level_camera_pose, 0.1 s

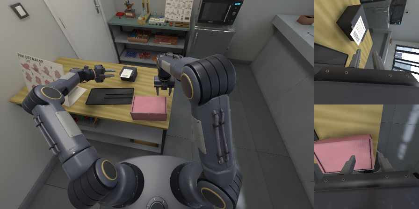R 41 541 470, 1 100 0, 100 -1 -4, 60. L -318 554 673, 68 42 60, 38 -90 20, 30. Base. Head 0 54. Camera 717, 0 81 58, 100 0 0
R510635367501600500600499496060 L421638418568542560538410520030 B500500500 E500500

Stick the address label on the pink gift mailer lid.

R510635367501600501600499496057 L419645421564538566528408527030 E500499
